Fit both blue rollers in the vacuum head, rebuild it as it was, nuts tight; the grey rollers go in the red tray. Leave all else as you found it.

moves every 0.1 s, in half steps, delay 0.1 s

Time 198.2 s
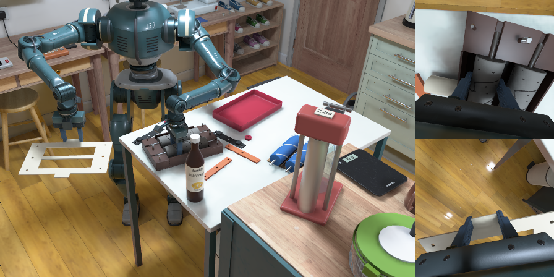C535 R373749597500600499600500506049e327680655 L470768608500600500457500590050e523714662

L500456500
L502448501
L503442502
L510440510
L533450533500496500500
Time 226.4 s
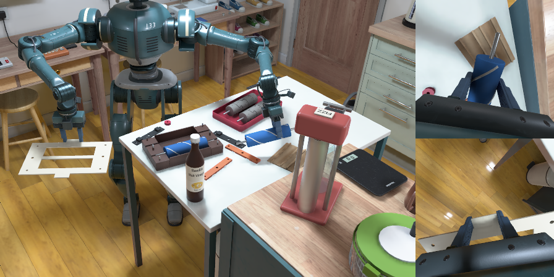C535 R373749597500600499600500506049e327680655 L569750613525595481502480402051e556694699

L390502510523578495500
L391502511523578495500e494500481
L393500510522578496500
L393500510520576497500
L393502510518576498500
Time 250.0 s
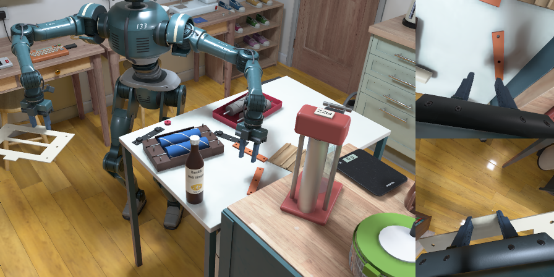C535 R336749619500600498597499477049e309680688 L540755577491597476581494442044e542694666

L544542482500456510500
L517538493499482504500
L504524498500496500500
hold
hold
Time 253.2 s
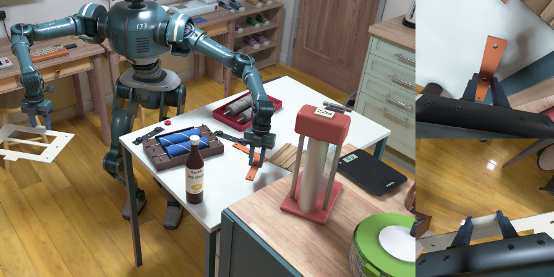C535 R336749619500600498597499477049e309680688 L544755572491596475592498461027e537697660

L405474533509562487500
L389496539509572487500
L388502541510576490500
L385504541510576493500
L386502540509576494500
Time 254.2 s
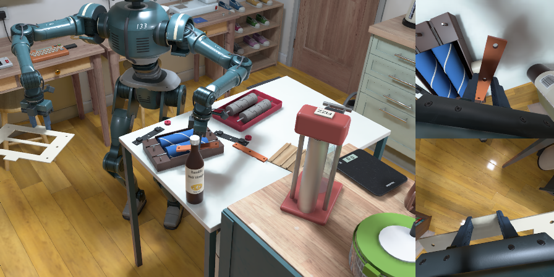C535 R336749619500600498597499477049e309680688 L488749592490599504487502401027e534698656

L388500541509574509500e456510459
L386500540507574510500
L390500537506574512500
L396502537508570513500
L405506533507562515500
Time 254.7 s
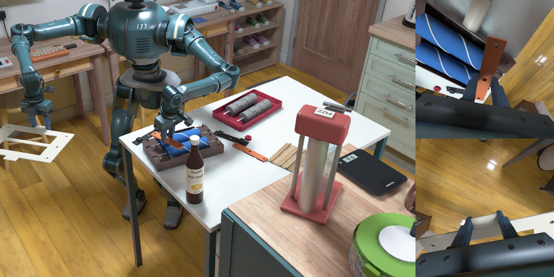C535 R336749619500600498597499477049e309680688 L459749603489598518426504433027e522701646

L431512525505544511500
L462516512503524507500
L485512504502510504500
L496506502
hold
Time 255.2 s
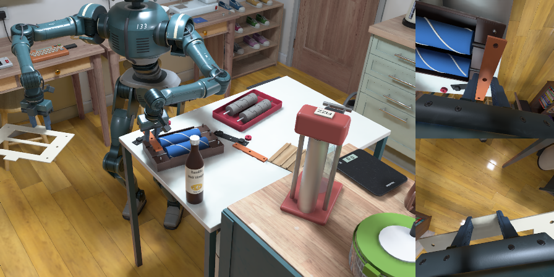C535 R336749619500600498597499477049e309680688 L446752608489596525410501457027e512705641

hold
L507506493
L512512486
L512518486500498500500
L507518493
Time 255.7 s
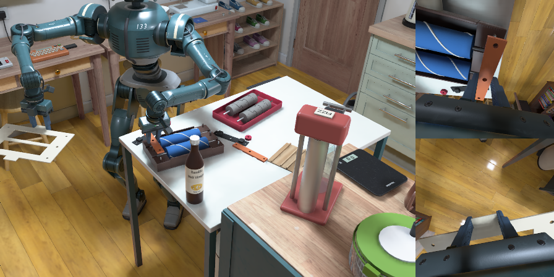C535 R336749619500600498597499477049e308680688 L448754606488596526410501456027e512705641

L504518498
L501520498
L501524498
L500528500
L500540500
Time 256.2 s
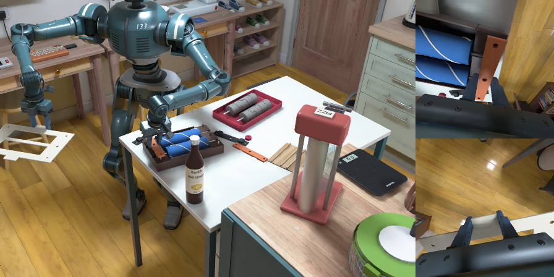C535 R336749619500600498597499477049e309680688 L448758605488596525410500456027e512707641

L500550500
L502552501
L502550501
hold
hold
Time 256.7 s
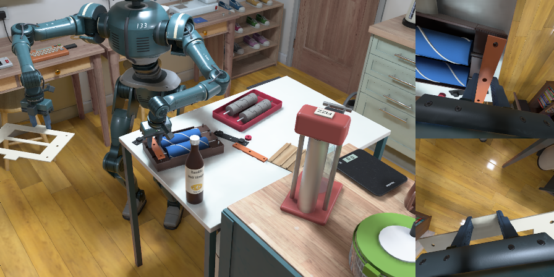C535 R336749620500600498597499477049e309680688 L448758605487596526410500456027e511707641

L502534501
L502518501
L500496503
L500472503
L497452508
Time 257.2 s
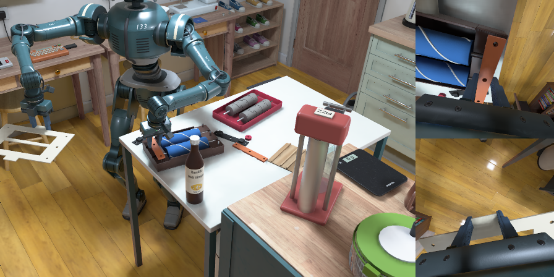C535 R336750619500600498597499477049e308680688 L448757605488596526410501456027e512707641

L494452513
L492482514
L495508511
L498516506
L499508502
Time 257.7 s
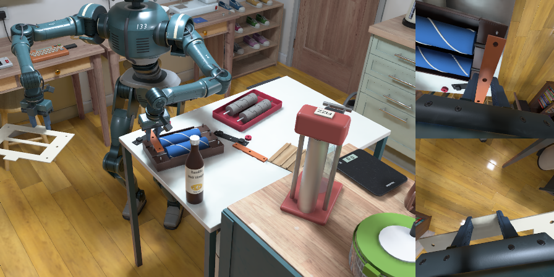C535 R336749619500600498597499477049e308680688 L447752608489596525410501456027e513705641

hold
hold
L501508496494500498500
L503516492491500496500
L504522491489500495500
L504520491489500495500
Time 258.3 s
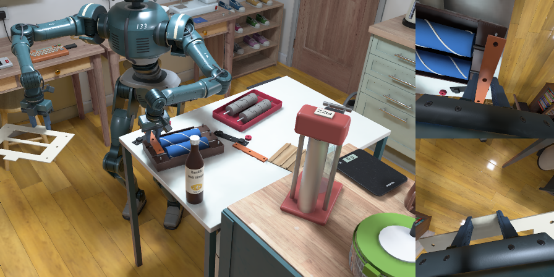C535 R336749619500600498597499477049e308680688 L447754607490597522410501456027e513705641

L502512494491500496500
hold
hold
hold
L503508500
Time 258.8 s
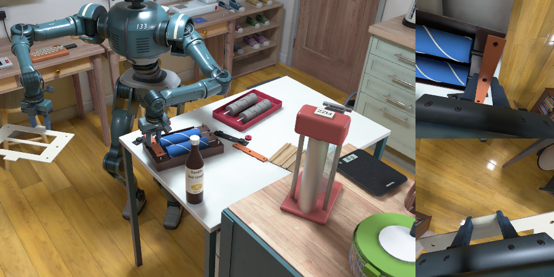C535 R336749619500600498597499477049e308680688 L448757606492598516410500456027e513706642

L503514500503500500500
L500518500
L499516502
L500510500
hold
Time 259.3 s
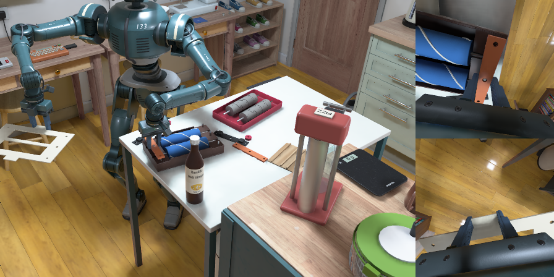C535 R336749619500600498597499477049e308680688 L448760606493598517410501456027e513707642

hold
hold
L500510500
L500518500
L500522500
L500520500
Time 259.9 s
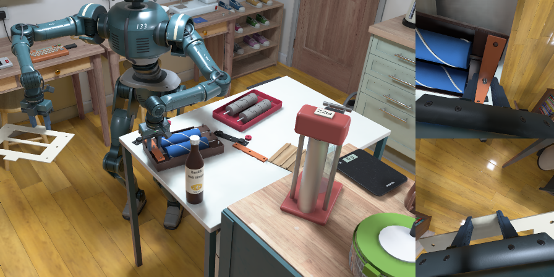C535 R336749619500600498597499477049e308680688 L448763606493598517410501456027e512708642

L500514500
hold
L502504501500500500500
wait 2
L502504501501500498517
hold
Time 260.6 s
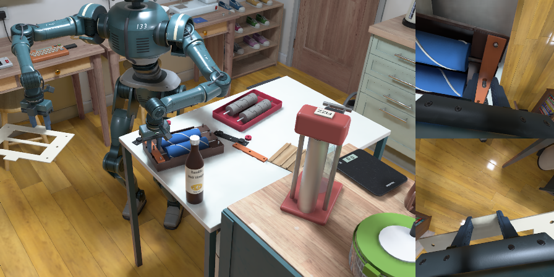C535 R336749619500600498597499477049e308680688 L448764606492598517410500456027e513709642

hold
L502500501500500500500
L502498501
L500488500
L500474500
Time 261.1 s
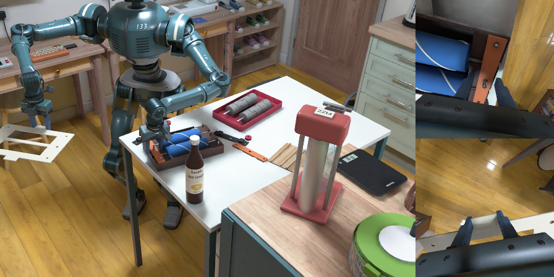C535 R336749619500600498597499477049e308680688 L448765606493598517410501456044e512709642

L503462502
L513460502500498500500
L544466504498494499500
L576478510497492498500
L603490514496488495500
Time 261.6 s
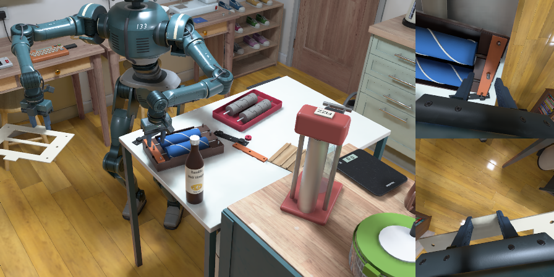C535 R336749619500600498597499477049e308680688 L452756606493598516411501454044e516705643

L612498515496488495500
L617500514495486497500
L617500514495486497500
L617500514496486495500
L616500513496488495500
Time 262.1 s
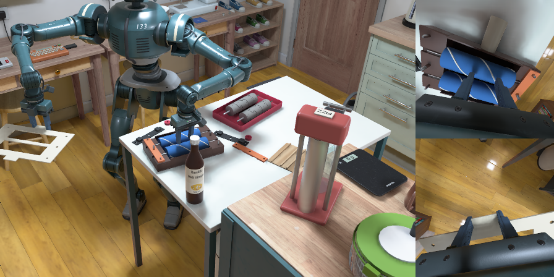C535 R336749619500600498597499477049e308680688 L481755609495599511417502444044e536699659

L618500513493488495500
L616498513493486495500
L617498514495486497500
L618500513495486497500
L618500513493486495500
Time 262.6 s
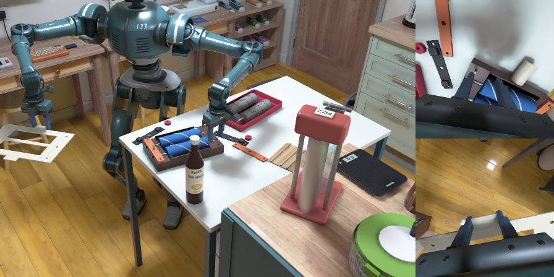C535 R336749619500600498597499477049e308680688 L512755613497600506425502434044e548688676

L617502514493486495500
L608508513495488497500
L598518510495488497500
L563526508
L534528504500496497500
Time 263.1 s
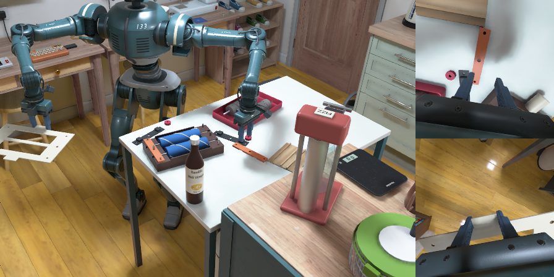C535 R336749619500600498597499477049e308680688 L541757616499600501433501426044e551680687

L509518501
hold
hold
L500500500
L500504500
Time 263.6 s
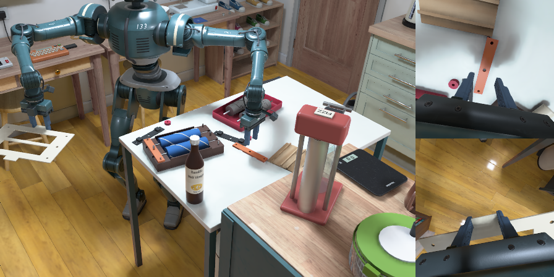C535 R336749619500600498597499477049e308680688 L545761617501600501434501425044e551680687

L500516500499502502500
L499530502499504502500
L499544502
L499550502498502499500
L502548501498502499500
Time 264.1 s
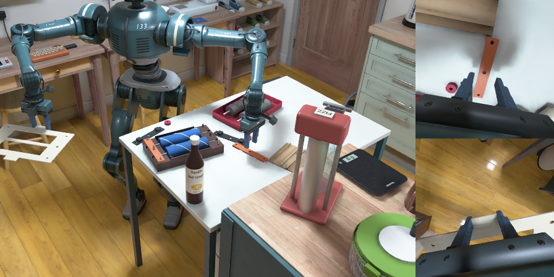C535 R336749619500600498597499477049e308680688 L545767617500600501433500426044e551681686

L500536500
L502522501
hold
L500500500
L498498499500500500460
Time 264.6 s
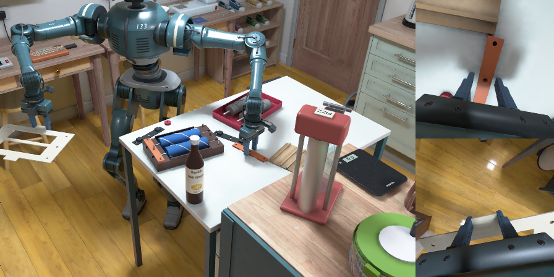C535 R336749619500600498597499477049e309680688 L545775617500600500432500427044e551684684

L500500500500500500460
L500500500500500500460
L500500500500500500466
L500500500
hold
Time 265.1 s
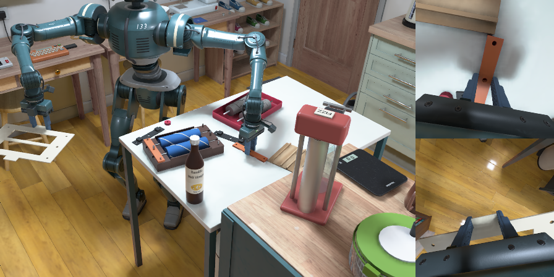C535 R336749619500600498597499477049e308680688 L545775617500600500432500427027e551684684

hold
hold
L500486500
L500466500
L499436502
L495414504500502500500
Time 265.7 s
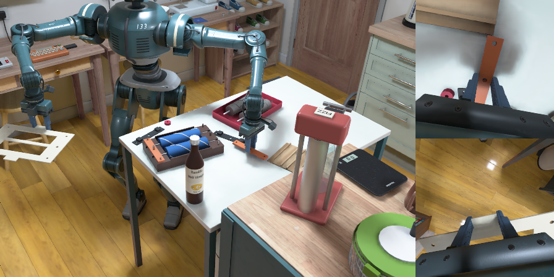C535 R336749619500600498597499477049e309680688 L545770617500600500432500427027e551682685

L475408512500506500500e507478532
L450418519502512501500e505482531
L419448531502518501500e504488525
L398478540502524501500
L383494544500528500500
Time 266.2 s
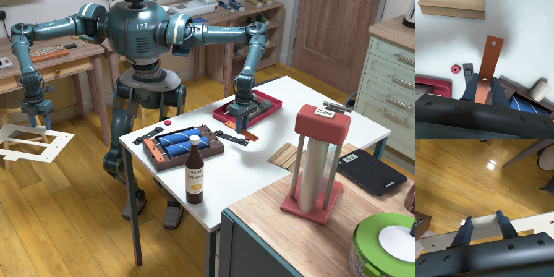C535 R336749619500600498597499477049e309680688 L533751622500600500425500434027e552677692

L383500544502528501500
L386504544502526501500
L398508540502524501500
L425514530502518501500
L457518516500512500500
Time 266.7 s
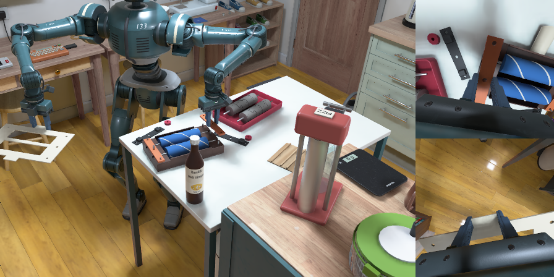C535 R336749619500600498597499477049e309680688 L504751633500600500411500454027e552678690

L481514506
hold
hold
hold
hold
L513504495502500501500
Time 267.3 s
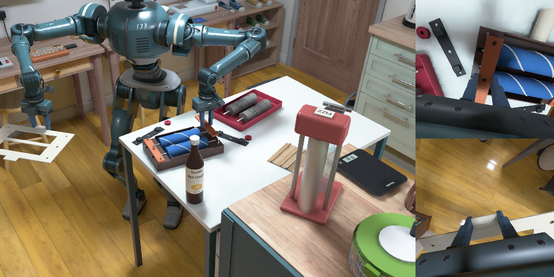C535 R336749619500600498597499477049e309680688 L500753635501600500410500457027e552680687

L525508493
L525514493
L516518494
L510518497
L504520498
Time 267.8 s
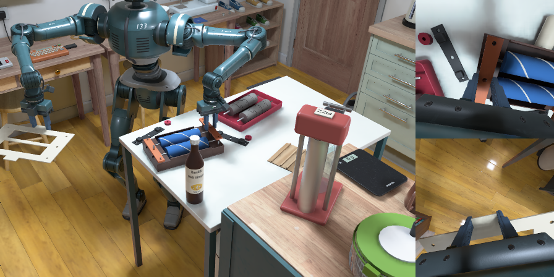C535 R336749619500600498597499477049e309680688 L505757633500600501410500457027e552679688

L500524500
L500530500
L500528500
L500526500
L502516501
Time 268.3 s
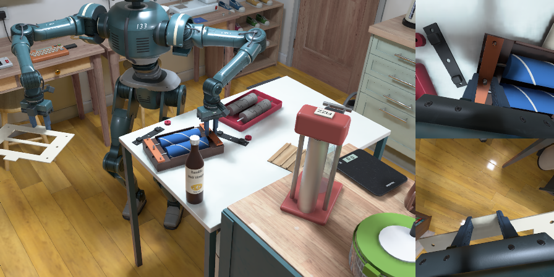C535 R336749619500600498597499477049e309680688 L505763633500600501410500457027e551681686

hold
hold
L502504501503500500517
hold
hold
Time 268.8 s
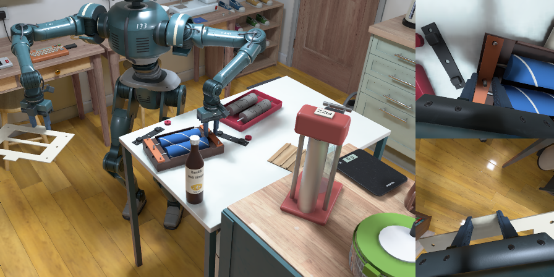C535 R336749619500600498597499477049e309680688 L505765633500600501410501457036e551681686

hold
L497496500
L497488500
L500476500
L500464500
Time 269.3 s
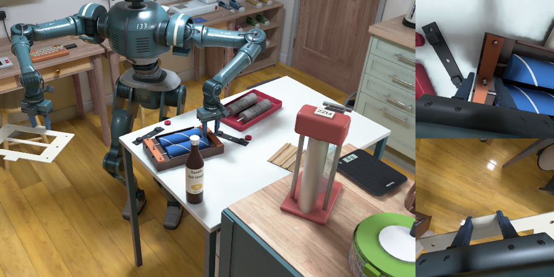C535 R336749619500600498597499477049e309680688 L505763633500600501410501457044e551681686

L500458500
L500460500
L500468500
L500482500
hold
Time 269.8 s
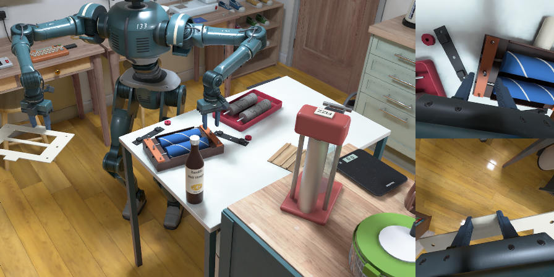C535 R336749619500600498597499477049e309680688 L505754633500600501410501457044e552679688

hold
hold
B500500504
B500500516
L502500501 B501500532
B501500548
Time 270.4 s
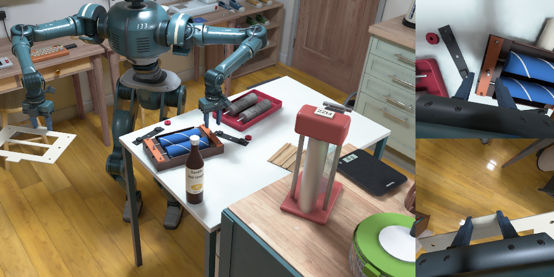C535 R339749616500600498598499480049e309680686 L508754635500600501411501454044e553679691

B501500560
B501500568
B501500570
B501500566
B501500559
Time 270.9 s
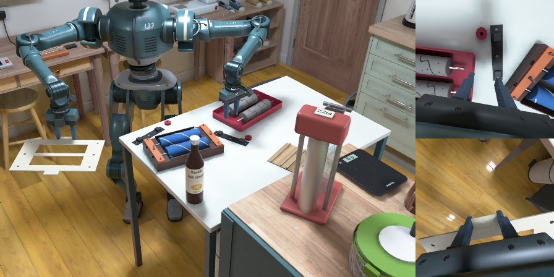C535 R369749599501600498600499503049e323680662 L529754656500600501424501435044e559678719

B501500548
B501500533
B500500516
hold
hold
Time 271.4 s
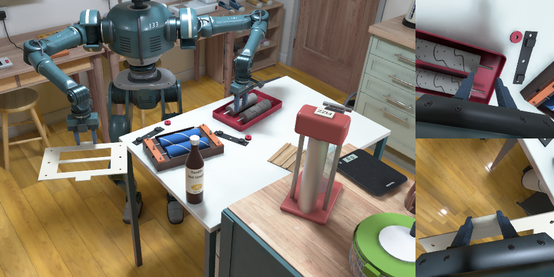C535 R387749593501600498599500516049e335680646 L538754670500600501433501426044e560678739

hold
hold
hold
R513500509 L498482499
R531500519498496499500 L497464490500498500500
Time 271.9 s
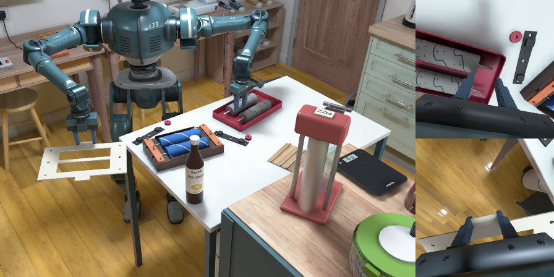C535 R387749593501600498599499515049e335680647 L538753670500600501433501426044e560679739

R556500535498492499500 L491450461500494500500
R579502548500490500500 L481450430500488500500
R593504559500490500500 L472468404500484500500
R600504563500488500500 L471488396498482499500
R601504564500488500500 L475498414498484499500
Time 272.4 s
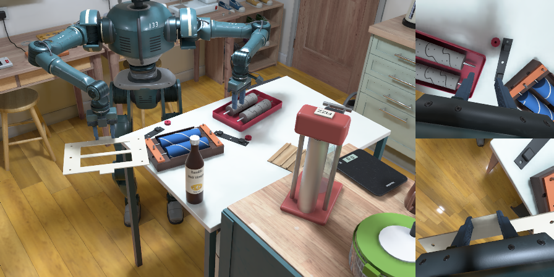C535 R405750605501600498597500522049e340680644 L533743654500600501441501420044e561686727

R601504564500488500500e564494482 L485502445500490500500
R600502566498488499500 L494500474
R601502564498488499500 L497500493
R600504563501488498500 L500500500498500499500
R601504564501488498500
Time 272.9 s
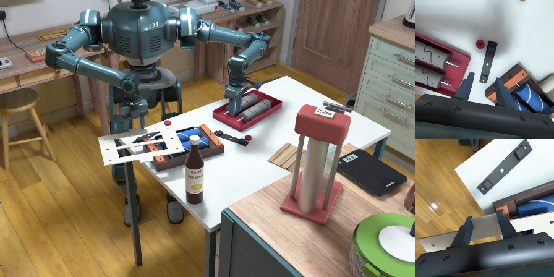C535 R432752622500600499594500533049e358679640 L530743644500600501446501416044e559695713

R601504564498490499500
R600504563498490499500
R595506563498488499500
R587508557498490499500
R561514538498494499500
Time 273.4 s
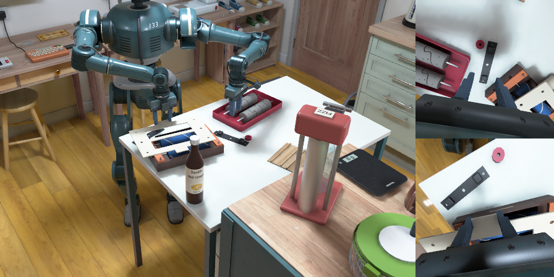C535 R458753639500600499591500542049e382682640 L530743644501600500446501416044e559695713

R535518523500496497500
R514514508
hold
hold
hold
R501504498
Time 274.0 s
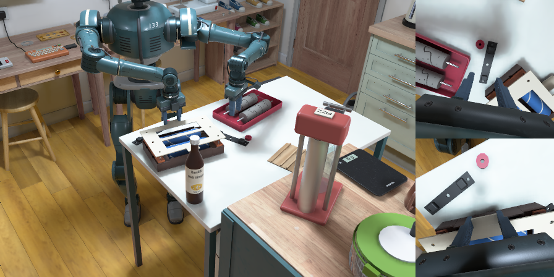C535 R465756643501600499590499544049e391684642 L530743644501600500446501416044e559695713

R502510497496500499500
R502516497
R501518498
R500520500
R500522500
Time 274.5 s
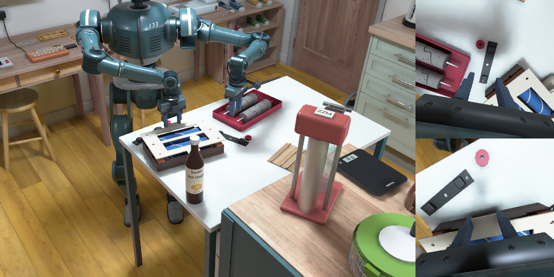C535 R465760642501600498590500544049e391686642 L530743644501600500446501416044e559695713

R500520500
R500518500
hold
hold
hold
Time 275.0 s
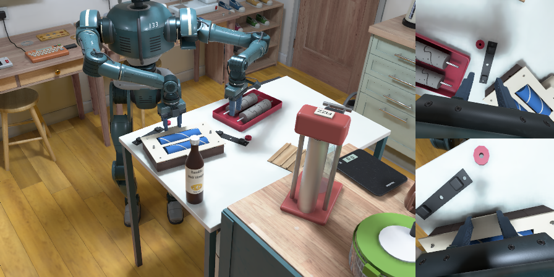C535 R465764642502600497590500544049e392689642 L530743644501600500446501416044e559695713

R500502500500498500517
hold
hold
R500500500500500500500
R500492500 L498506499
R500476500 L497516498
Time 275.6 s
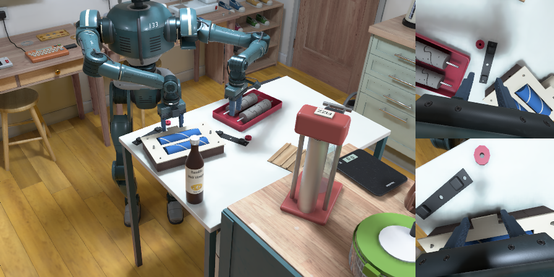C535 R465764643502600498589500545066e392689642 L530743644501600500446501416044e559695713

R496460499500506500500 L492536497
R488450499500514500500e486466495 L489558495
R470454501502538501500e469462492 L489574495
R443470504503572500500 L492578494e496516492
R424486507504596501478 L495566497
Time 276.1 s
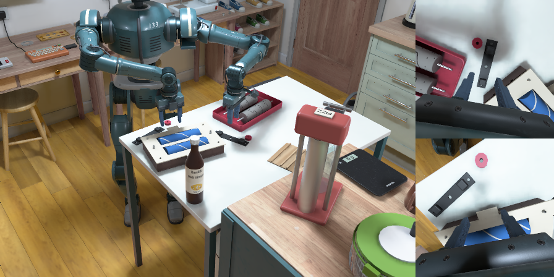C535 R462755643501600498595500533066e388682641 L528754643500600500446501416044e558698712

R415496509504608501500 L497544498
R418512508503604502500 L497526500
R429532506502592501500 L500510500
R449546506502566501500
R473548503502536501500 L500500500
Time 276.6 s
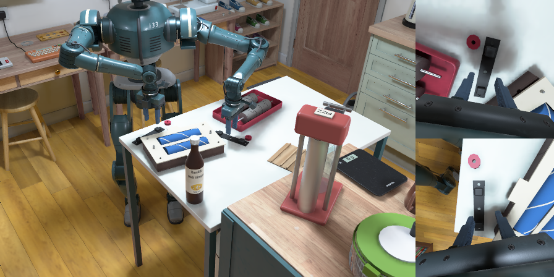C535 R442756644500600499585499448044e370679639 L527765642500600500446501416044e557700711

R492534501
R500516500500502500500
hold
hold
R500512500499502502500 L500510500500498500500
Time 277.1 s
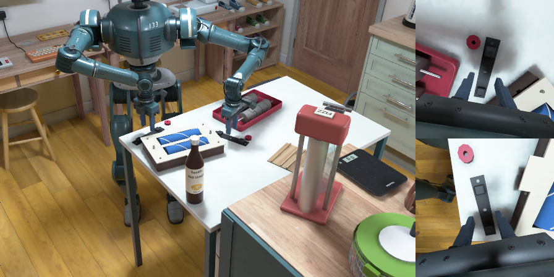C535 R439763645500600500576500435044e368683639 L527765642501600500446500416044e557700711

R500524500 L498522499
R500536500 L498534499
R501540498 L498540499
R500538500 L498536499
R500528500 L500526500
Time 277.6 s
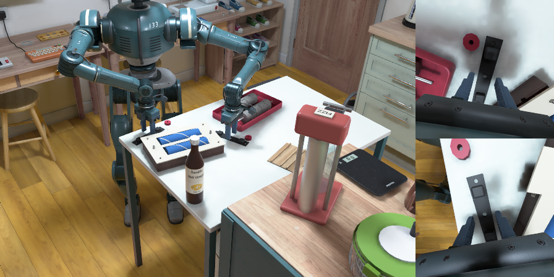C535 R439771645499600499575500434044e369687639 L527773642500600500446501416044e557702710

R500516500 L500514500
hold
L500500500
R500500500500500500460 L500500500500500500460
R500500500500500500460 L500500500500500500460
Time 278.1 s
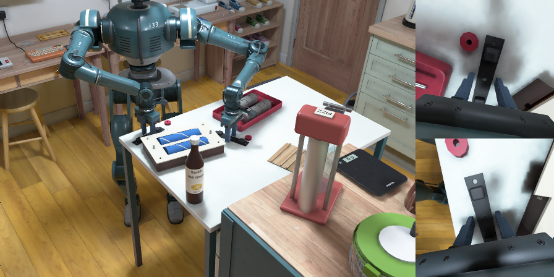C535 R439774645500600499575500434043e370689639 L527775642500600500446500416043e556704710

R500500500500500500461 L500502500500500500461
hold
hold
hold
R500486500 L500490500
R500464500 L500474500
